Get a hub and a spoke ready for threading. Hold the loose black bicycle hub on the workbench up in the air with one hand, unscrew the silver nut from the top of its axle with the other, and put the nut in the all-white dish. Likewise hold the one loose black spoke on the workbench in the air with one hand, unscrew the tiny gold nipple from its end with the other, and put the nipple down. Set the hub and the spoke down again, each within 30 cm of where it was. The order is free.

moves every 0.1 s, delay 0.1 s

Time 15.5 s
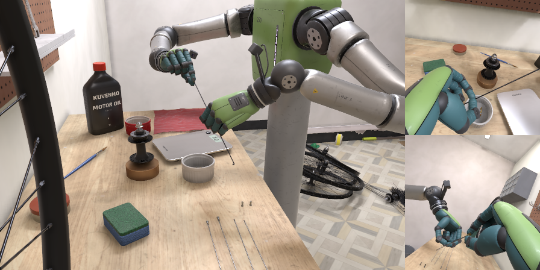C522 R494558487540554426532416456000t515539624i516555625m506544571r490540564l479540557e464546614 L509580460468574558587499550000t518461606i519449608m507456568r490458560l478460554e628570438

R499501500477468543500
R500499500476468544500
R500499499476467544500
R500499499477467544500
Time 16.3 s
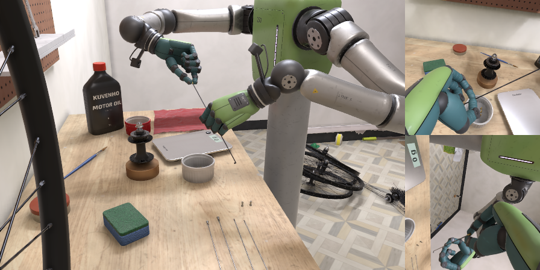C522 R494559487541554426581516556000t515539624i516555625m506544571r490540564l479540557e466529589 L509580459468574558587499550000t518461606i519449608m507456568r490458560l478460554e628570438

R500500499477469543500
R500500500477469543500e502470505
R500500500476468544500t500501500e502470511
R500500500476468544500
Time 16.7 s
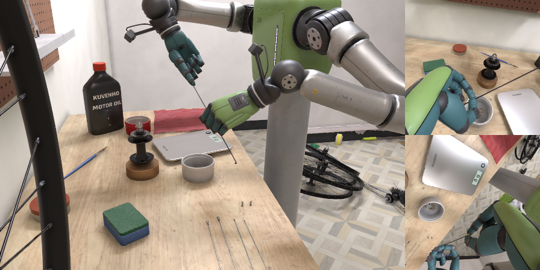C522 R494559487541554426519574565000t515539624i516555625m506544571r490540564l479540557e467516588 L509580459468574559587499550000t518461606i519449608m507456568r490458560l478460554e628570438

R499500500476468544500
R499500501478471540500i500499500
R500499501486481526500t500501500
R500499500494492511500t500499500i500501500
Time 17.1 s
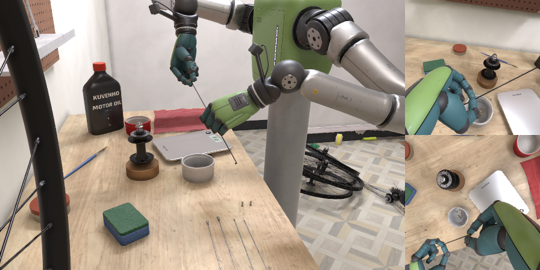C522 R494559487541554427447580529000t515538624i516555625m506544571r490540564l479540557e467508595 L509580459468574559587499550000t518461606i519449608m507456568r490458560l478460554e628570438

R499500500500500501500t500498500
R499500501504505494500t500498500i500502500
R499499500512516479500t500497500i499503500
R499500500520527464500i499503500m500500501r500500501l500500501
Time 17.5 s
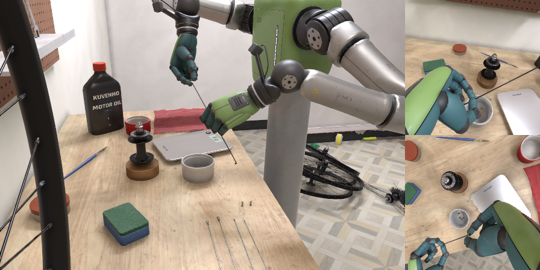C522 R494558487541554427450581532000t515537624i516556625m506544571r490540564l479540557e467507596 L509580460468574558587499550000t518461606i519449608m507456568r490458560l478460554e628570438

R500500500523531457500
R500499501524532456500t500499500i500502500m500500502r500500501
R500499501524531457500t500499500r500500501l500499501
R500499500524532457500r500500501
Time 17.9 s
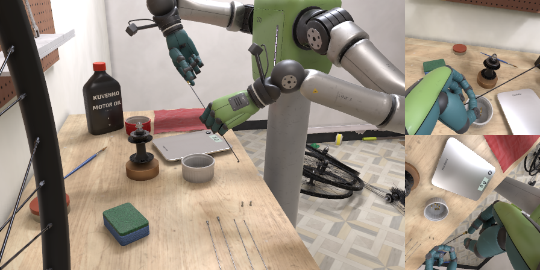C522 R494558487541554426525571566002t515534624i516559625m506544573r490540565l479540558e467514589 L509580460468574558587499550000t518461606i519449608m507456568r490458560l478460554e628570438

R500499501524532456500t500499500m500500501r500500501e497526499
R499499501523532456500e496527507
R499499501523532457500
R499500501523531457500l501500501
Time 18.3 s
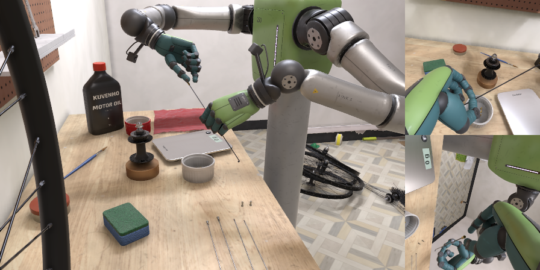C522 R493558488540554426584509553003t515533624i516559625m506544574r490540566l478539559e466525588 L509580459468574558587499550000t518461606i519449608m507456568r490458560l478460554e628570438

R499499501523531456500
R500499501523532456500
R500500502524532456500
R500500502524532456500e499518541
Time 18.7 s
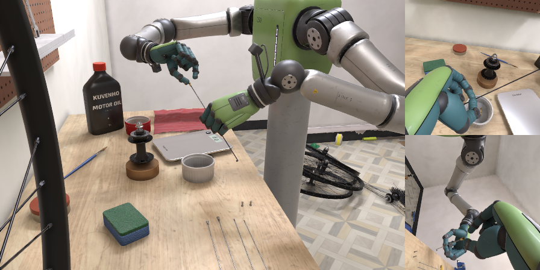C522 R493557488541554427575434493003t515533624i516559625m506544574r490540566l479539560e464541604 L509580459468574559587499550000t518461606i519449608m507456568r490458560l478460554e628570438

R500499501524532456500
R500499501524532457500
R500500502524532458500
R500500502524533458500
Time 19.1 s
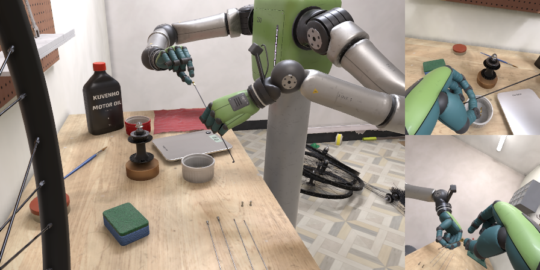C522 R493557488542554427506418443003t515533624i516559625m506544574r490540566l479539560e465546619 L509580459468574559587499550000t518461606i519449608m507456568r490458560l478460554e628570438

R500500502524533457500
R501500502524532457500
R501500501524532457500e503516489
R501499501524532457500
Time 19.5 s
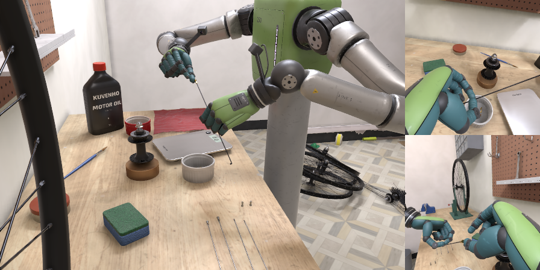C522 R493557489542554427440456433003t515533624i516559625m506544574r490540566l479539560e467553623 L509580460468574559587499550000t518461606i519449608m507456568r490458560l478460554e628570438

R500498501524532458500e496494467 Lt500498499
R501499501525531458500e495485460
R500498500525531458500e496482457
R500498500525532458500e499482456
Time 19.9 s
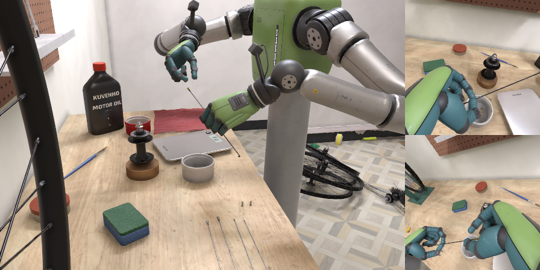C522 R492557490542553426409528469003t515533624i516559625m506544574r490540566l479539560e466552610 L509580460468574558587499550000t518461606i519449608m507456568r490458560l478460554e628570438

R500497500525532458500e502484458
R501497500524529460500e504488463
R501498500515518475500
hold
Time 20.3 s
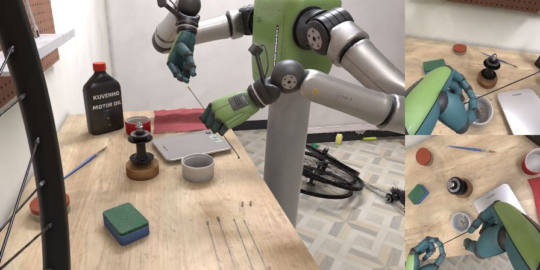C522 R493557490541554426441577523003t515533624i516559625m506544574r490540566l479539560e467547594 L509580459468574558587499550000t518461606i519449608m507456568r490458560l478460554e628570438

R500499499501501499500
R500499499500500500500
R499499500
R497498504499500500500 L500500500501500500500
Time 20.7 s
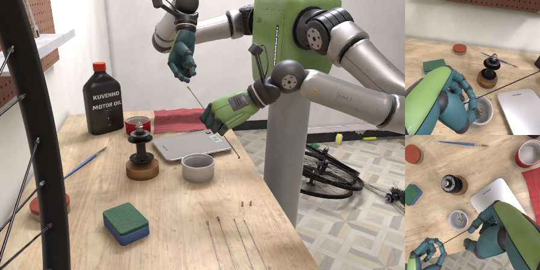C522 R493556490541554427444578526003t515533624i516559625m506544574r490540566l479539560e467546591 L509580459468574558587499550000t518461606i519449608m507456568r490458560l478460554e628570438

R496497506499500499500 L500500500502500501500
R496497506499500499500 L500500500503501503500
R497498505 L500500500504501504500
R498499503499500500500 L500500499505501503500
